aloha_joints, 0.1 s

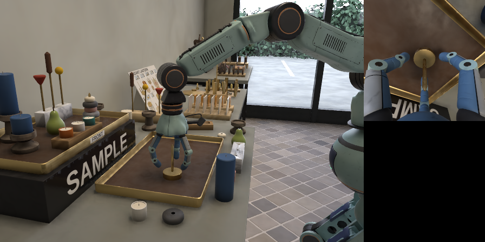R joints -40 54 60 -6 60 -62, 478 423 58, -1 0 -100, -27 96 0, 70, tips 0 -43 146, 37 22 147, -37 22 147. Torso joints 261. Base. Camera 74 1124 428, 45 -84 -29, -88 -47 1
[-0.699, 0.949, 1.043, -0.107, 1.045, -1.090, 0.49, 0.000, -0.043, 0.146, 0.037, 0.022, 0.147, -0.037, 0.022, 0.147, 0.261, 0.000, 0.000, 0.000]

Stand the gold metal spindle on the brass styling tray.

[-0.696, 0.980, 1.050, -0.110, 1.004, -1.089, 0.49, 0.000, -0.043, 0.146, 0.037, 0.022, 0.147, -0.037, 0.021, 0.147, 0.261, 0.000, 0.000, 0.000]
